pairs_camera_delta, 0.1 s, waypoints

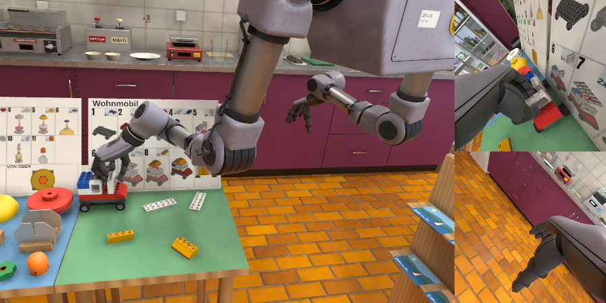R 282 -104 1306, -7 90 43, -52 -40 76, 96, tips 15 -12 123, 26 105 124, 5 106 125, -16 106 122, -40 102 103. L -336 73 965, -12 90 41, 98 5 17, 24, tips 16 -26 124, 22 -65 125, 5 -66 124, -12 -41 58, -27 -39 53. Base. Camera 597, 7 -90 -43

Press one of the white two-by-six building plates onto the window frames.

R: position x=+1 y=+0 z=+0 | L: position x=+0 y=-5 z=-3 rotation rx=-0.1 ry=-0.3 rz=+0.1 grip=+4 thumb thumb_x=-1 thumb_y=+1 thumb_z=+1 index index_x=+0 index_y=-3 index_z=+1 middle middle_x=+0 middle_y=-3 middle_z=+0 ring ring_x=+0 ring_y=+1 ring_z=+7 little little_x=+0 little_y=+1 little_z=+5 | base forward=+0 left=+0 turn_left=+0.0
